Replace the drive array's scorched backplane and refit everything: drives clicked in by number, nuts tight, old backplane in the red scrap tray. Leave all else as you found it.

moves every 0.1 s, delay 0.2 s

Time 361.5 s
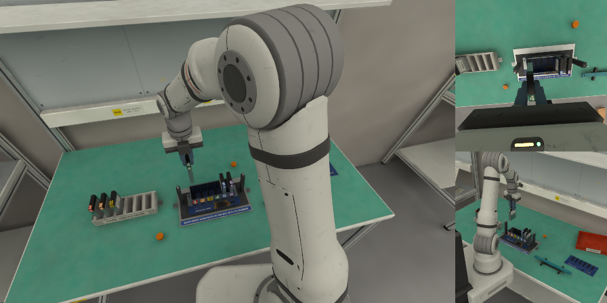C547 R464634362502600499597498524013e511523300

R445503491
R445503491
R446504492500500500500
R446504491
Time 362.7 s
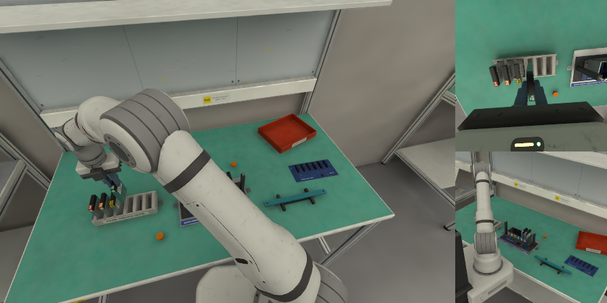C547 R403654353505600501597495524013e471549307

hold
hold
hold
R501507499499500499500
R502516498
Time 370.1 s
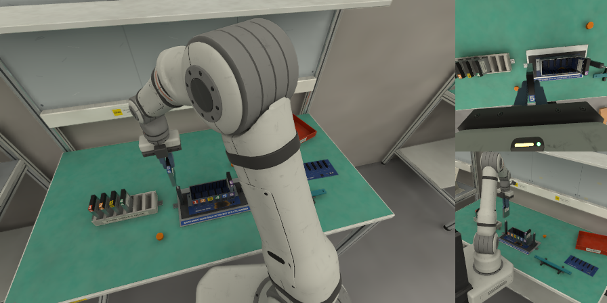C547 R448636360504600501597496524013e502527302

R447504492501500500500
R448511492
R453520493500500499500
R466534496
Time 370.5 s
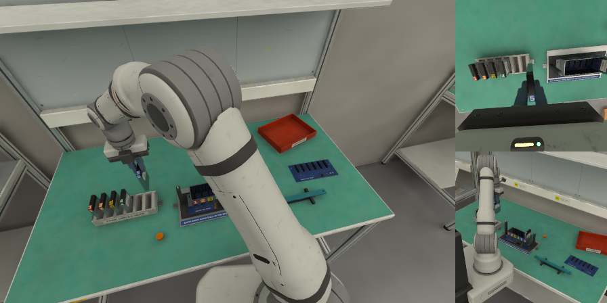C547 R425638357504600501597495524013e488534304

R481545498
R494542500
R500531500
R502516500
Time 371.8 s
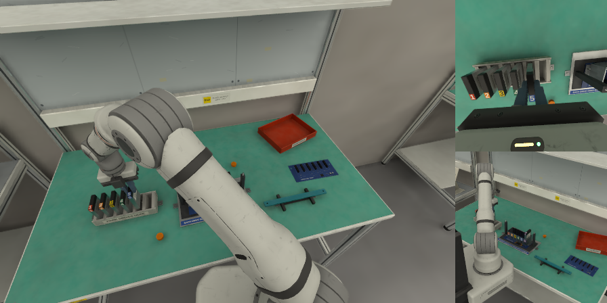C547 R412666355505600501597495524013e471552311

R499505499
hold
hold
R499501500500500500510
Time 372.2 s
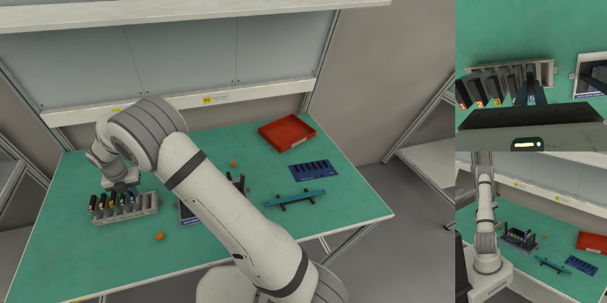C547 R412672355506600501597494524013e468555312

R499501500500500500506
hold
hold
R500492499
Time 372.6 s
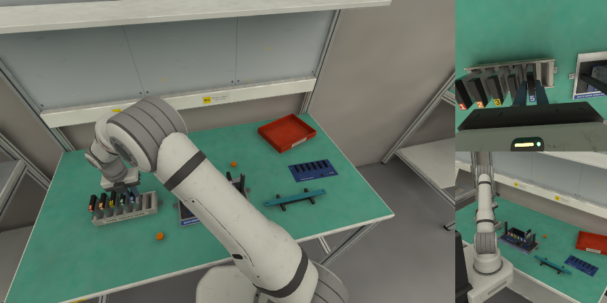C547 R412673355506600502597494524021e468556312

R499481499
R501467500
R506455500
R519456502
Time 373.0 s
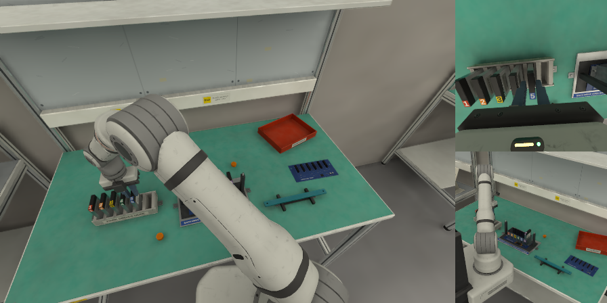C547 R412669355506600502597494524019e469554311

R536470505499500501500
R548486508
R553498510
R554505509500500500500
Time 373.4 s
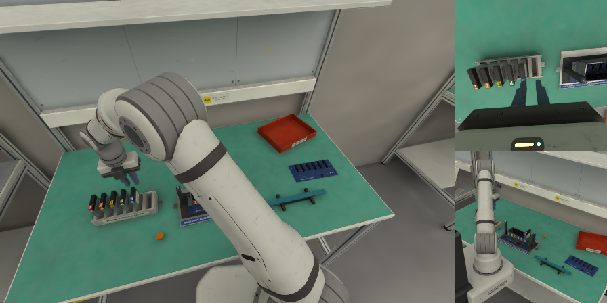C547 R420653356505600501597495524019e479542308

R554507509500500501500
R554507509
R554507509
R554507509500500500500
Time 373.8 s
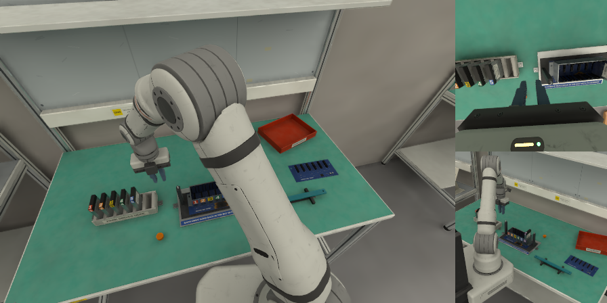C547 R443653360503600501597497524019e492534309

R554506509500500501500
R554506508
R554506508
R554506509499500500500
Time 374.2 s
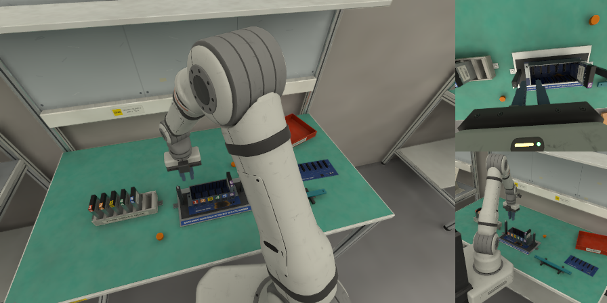C547 R467656364502600501597498524019e503530310

R554506509
R548506508500500500500
R537505506
R524503504500500500500
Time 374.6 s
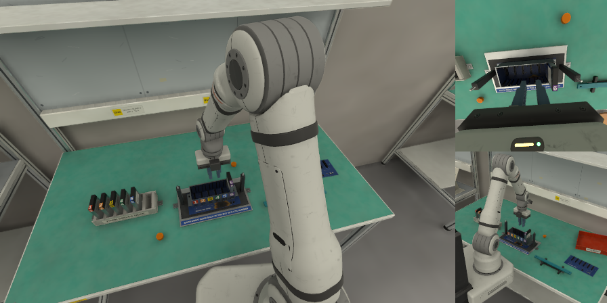C547 R493659368501600499597499524019e516528314

hold
R502500500
hold
hold
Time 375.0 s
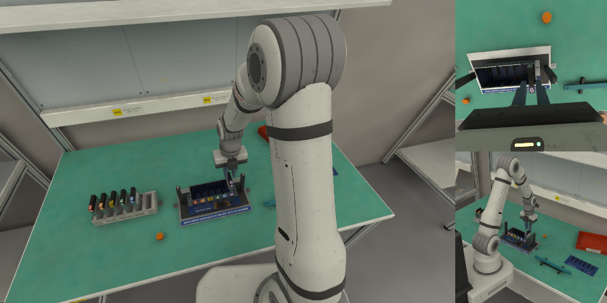C547 R502661369500600499597500524019e519528315

R500504500
R500510500
R500517500
R500519500
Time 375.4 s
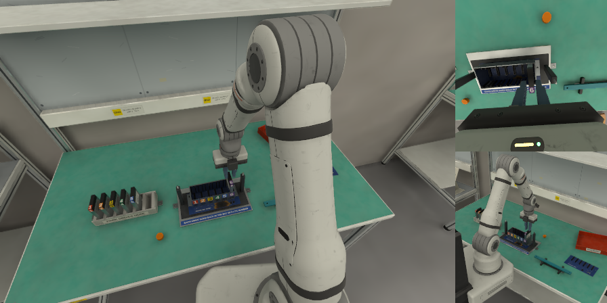C547 R502661369500600500597500524019e519528315

R500513499
hold
hold
R500499500500500500481
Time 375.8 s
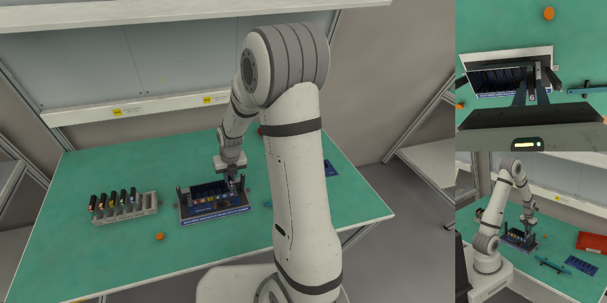C547 R502668369501600499597500524019e518532319

hold
hold
hold
R500499500
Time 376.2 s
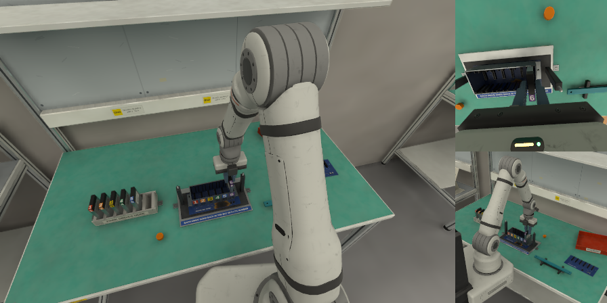C547 R502668369501600499597500524013e518532320

R500493500
R500486500
R500481499
R500480499
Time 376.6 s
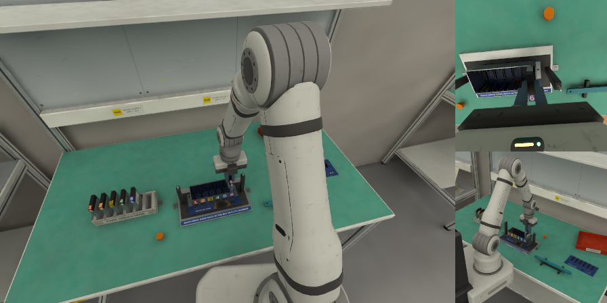C547 R502666369501600499597500524013e518531319

R500473500
R500464500
R498454499
R494450498
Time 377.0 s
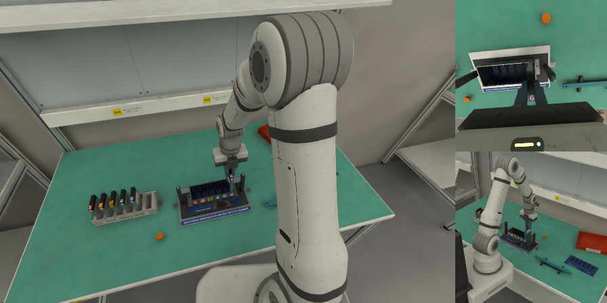C547 R502656369501600499597500524013e520527312

R480455496
R465465495
R453481494500500499500
R448494492
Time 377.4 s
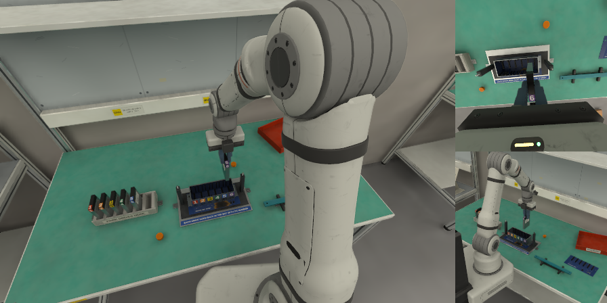C547 R496636368501600500597499524013e522521300

R446501492
R445502492501500500500
R445503492501500499500
R445503491
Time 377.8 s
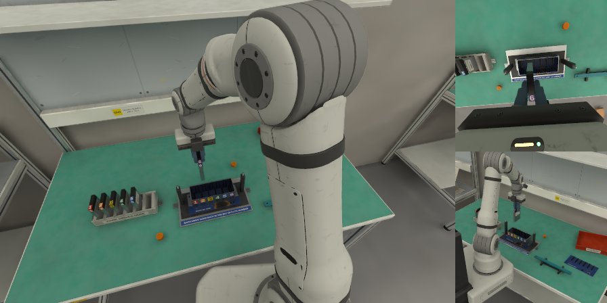C547 R473634365502600500597498524013e515522299

R446503492500500500500
R446502492500500500500
R445502492
R446504492500500499500
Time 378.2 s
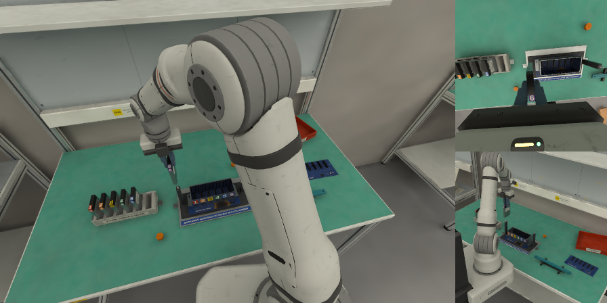C547 R449635361504600501597496524013e503526302

R450513492
R455524493
R470537496
R486546499
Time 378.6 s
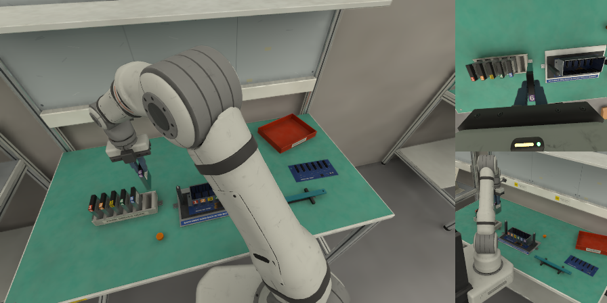C547 R427639358505600501597495524013e489534305

R496543501
R500532501
R502516500501500500500
hold
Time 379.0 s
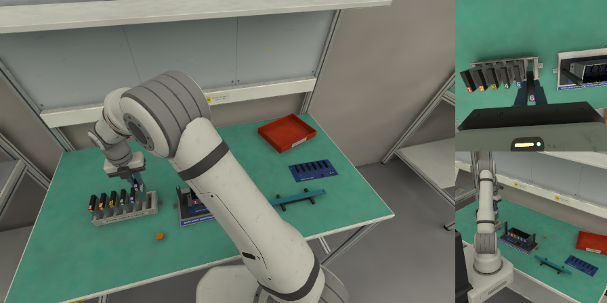C547 R420657357505600501597495524013e478544309

hold
R500499500
R500500500
R500504499
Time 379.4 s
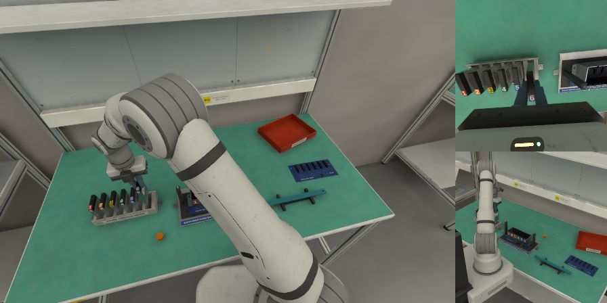C547 R421660357505600502597495524013e477545310

R501507498499500500500
R501509497
R501511498499500499500
R500518498
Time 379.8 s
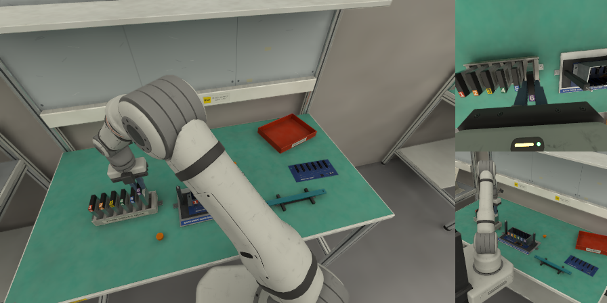C547 R421662357505600501597495524013e477546311

R499523499
R499519499
R499512499
hold
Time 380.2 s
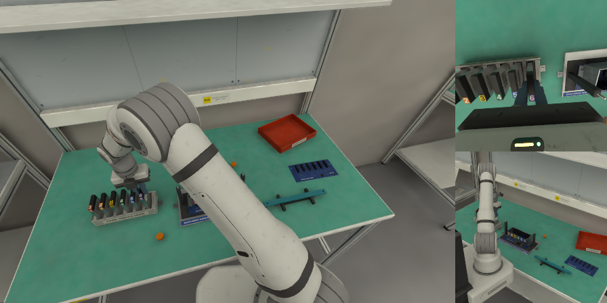C547 R421671356506600500597494524013e474550313

R499501499500500501500
hold
hold
R499501500500500501510
R499501500500500501506
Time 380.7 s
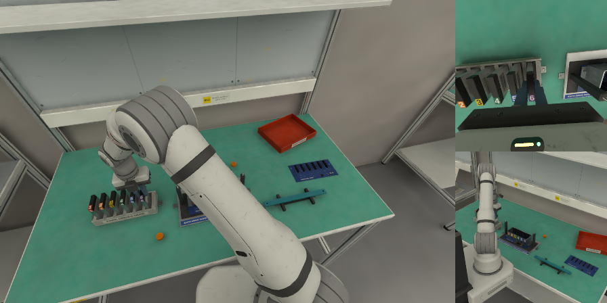C547 R421672356506600500597494524013e472552313

hold
hold
hold
hold
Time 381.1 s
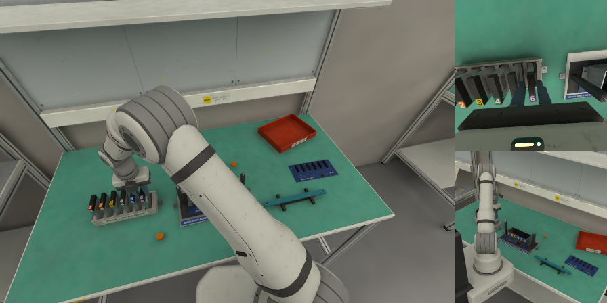C547 R420673356506600501597494524022e473552313

R500493500
R500482500
R500469500500499500500
R501456500499498500500
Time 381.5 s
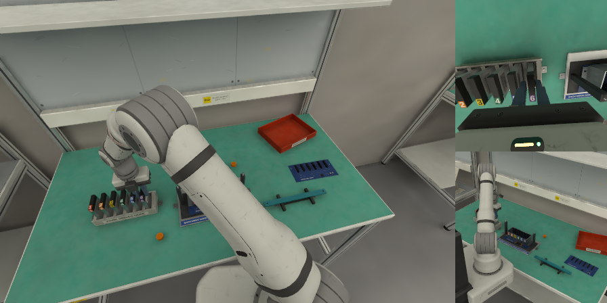C547 R421672356506600500597495524019e473551313

R510455501499491500540
R527465503499480500540
R541483505498472501540
R548500507498467501540
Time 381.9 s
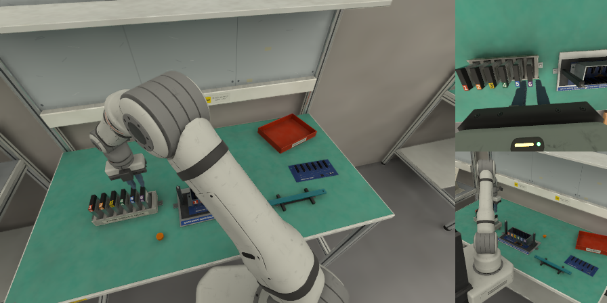C547 R422655356505600500595495530019e479543309

R550510508499465501540
R551512507499464501536
R552512507499464501500
R551513507499464500500
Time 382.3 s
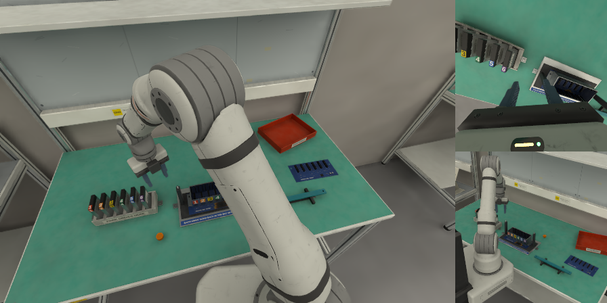C547 R442653359504600500571498570055e491535308

R551513507499464500500
R551512507499464501500
R549515507500466501500
R545520506500468501500
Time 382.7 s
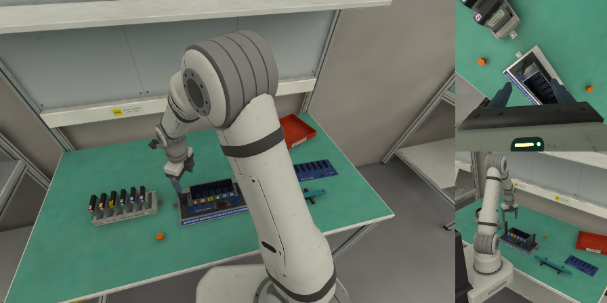C547 R464659362502600499525500597082e501531311

R534525505500476500500
R518526503500487500500
R506520501500495500500
R501509500
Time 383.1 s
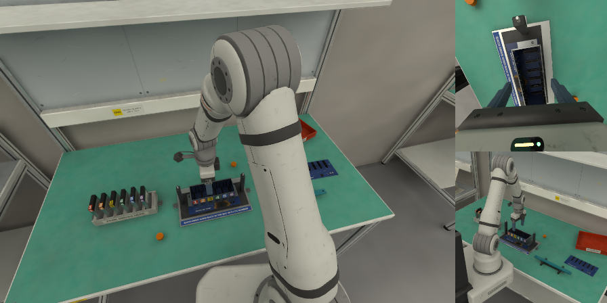C547 R483667364500600499480501598082e508532317

R500502499
hold
hold
hold
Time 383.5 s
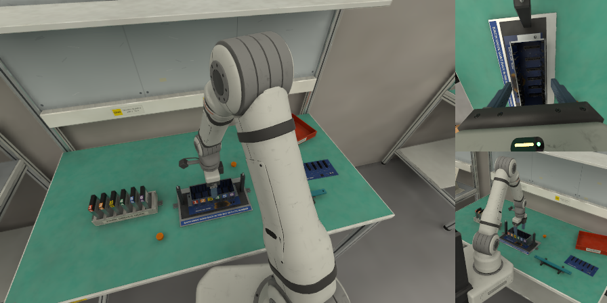C547 R484672364500600499475501597082e507535320

R500504501
R500511501
R500523501
R500530501
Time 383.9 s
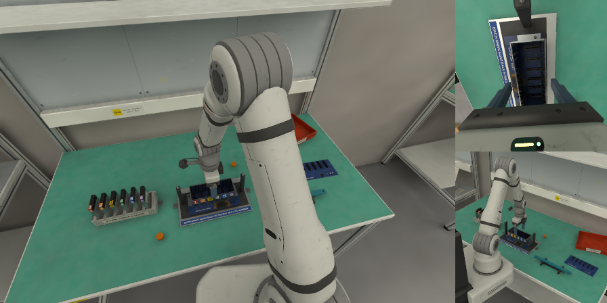C547 R484673365500600499475501597082e507535321

R500521500
R500507500
hold
R500499500500500500479
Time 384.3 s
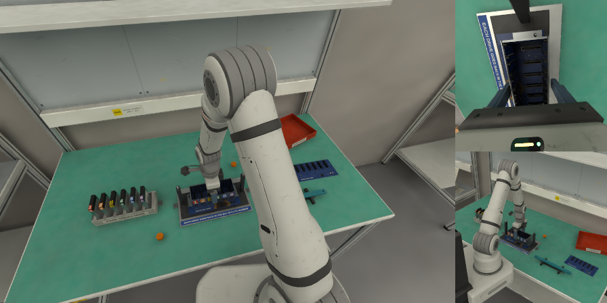C547 R485683364501600499475501597082e504541327

hold
hold
hold
hold
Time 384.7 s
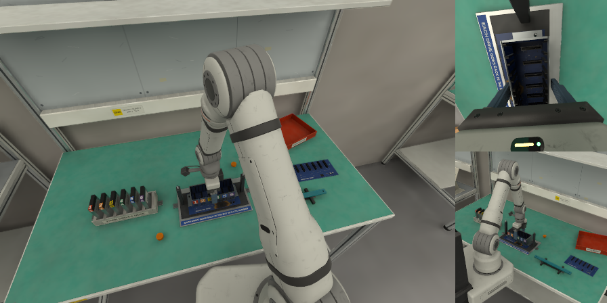C547 R484683365501600499475501597076e504541327

hold
R500498500
R500492500500500500490
R500484500
R500472501
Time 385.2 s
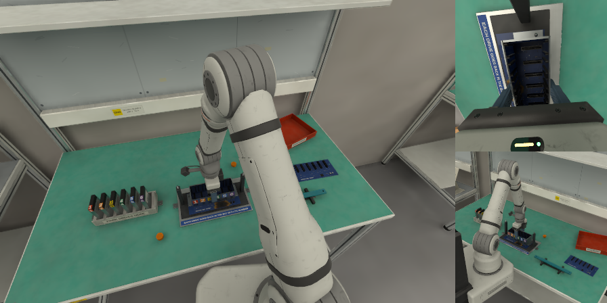C547 R484683365501600499475501597067e504541327

R498464504
R494466517
R489474532
R486486542
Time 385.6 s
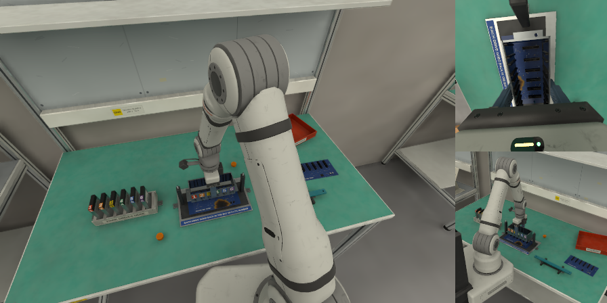C547 R484672366501600499476501597067e507535321

R485496546
R485503546501500500500
R485509544
R489524532
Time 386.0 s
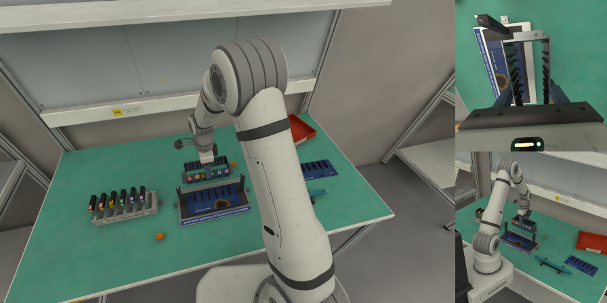C547 R479665382501600499476502597067e506539325

R494538518
R498540507
R500534501
R501525499
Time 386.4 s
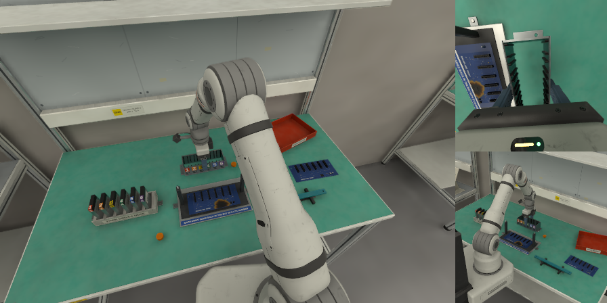C547 R474676396501600499475501597067e502551336

R501516499
R500507499
R500501499
hold
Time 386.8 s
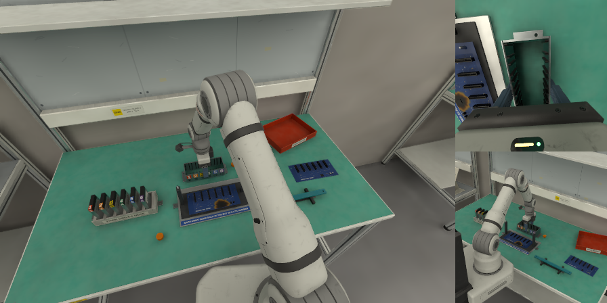C547 R474688397501600500475501597067e500558341

hold
R500502500500500500514
hold
hold
